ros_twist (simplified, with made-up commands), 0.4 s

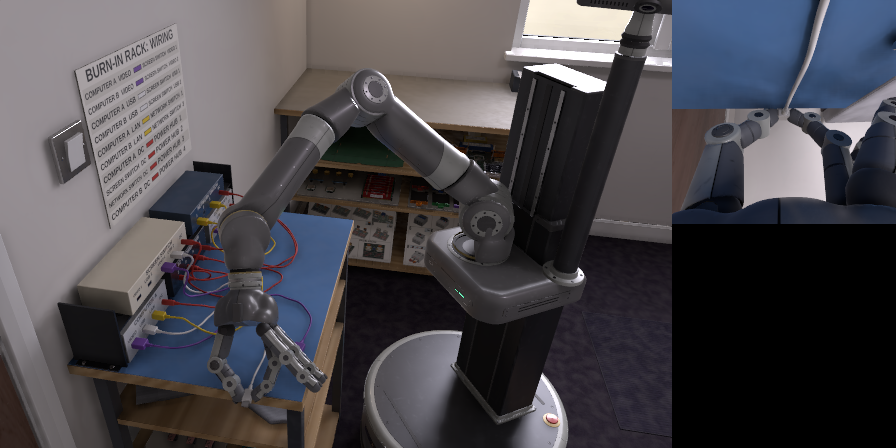R 684 207 14, 17 59 -79, -90 41 12, 9, tips 0 -18 176, 30 124 158, 0 13 177, -30 121 160. Base. Camera 811 855 756, -34 -78 -52, -92 38 3

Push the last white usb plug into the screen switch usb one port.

twist: {linear: {x: -0.001, y: -0.017, z: 0.131}, angular: {x: -0.13, y: 0.00, z: -0.06}}
gripper: {position: 0.000}
thumb: {thumb_x: 0.000, thumb_y: 0.000, thumb_z: 0.000}
index: {index_x: 0.000, index_y: 0.000, index_z: 0.000}
middle: {middle_x: 0.000, middle_y: 0.000, middle_z: 0.000}
ring: {ring_x: 0.000, ring_y: 0.000, ring_z: 0.000}
cmd_vel: {linear: {x: 0.000, y: 0.000}, angular: {z: 0.000}}
